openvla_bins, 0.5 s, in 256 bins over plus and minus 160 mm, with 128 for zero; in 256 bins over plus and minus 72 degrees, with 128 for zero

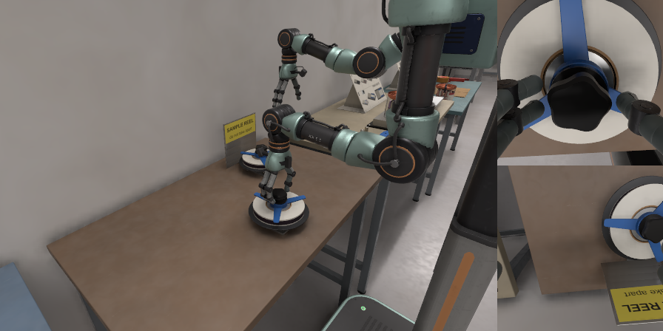R 163 -269 1177, 4 89 46, -70 35 -62, 126, tips 0 -75 146, 12 74 147, -12 74 147. L 91 83 870, 4 89 46, 74 -34 58, 60, tips 0 39 145, 12 -38 147, -12 -38 147. Base. Camera 1424, -3 -89 -46

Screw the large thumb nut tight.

128 128 128 128 128 128 255 128 128 128 128 128 128 128 128 128 128 128 128 126 86 106 87 128 123 128 128 132 128 128 133 128 128 128 128
